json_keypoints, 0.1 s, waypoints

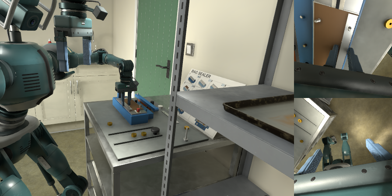R 379 -173 383, 0 0 -100, 0 -100 0, 110. L 370 335 91, 0 2 -100, -79 -61 -1, 25. Base. Camera 681 -690 481, -18 93 -31, 98 20 5
{"right": {"points": [379.1, -173.0, 503.3, 379.1, -108.0, 383.3, 379.1, -238.0, 383.3]}, "left": {"points": [369.2, 333.1, 211.2, 351.9, 321.2, 90.9, 387.3, 348.8, 91.5]}, "base": [0.0, 0.0, 0.000]}

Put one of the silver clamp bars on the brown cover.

{"right": {"points": [379.1, -173.0, 504.3, 379.2, -107.9, 384.3, 379.2, -237.9, 384.3]}, "left": {"points": [369.2, 334.7, 226.2, 352.0, 321.3, 106.1, 387.3, 348.7, 106.3]}, "base": [0.1, -0.2, 0.000]}
